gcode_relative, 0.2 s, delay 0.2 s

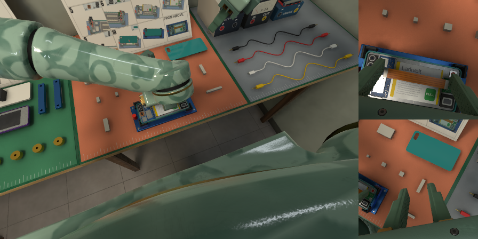R 510 -268 192, 33 27 -90, 64 -77 1, 29. L 418 -68 55, 44 2 -90, -1 -100 -3, 99. Base. Camera 150 -22 480, 38 -15 -91, -36 -93 0

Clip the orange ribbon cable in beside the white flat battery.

T2 G91 G1 X0.2 Y-0.2 Z-0.8 A0.1 B0.2 C0.0 S95.2
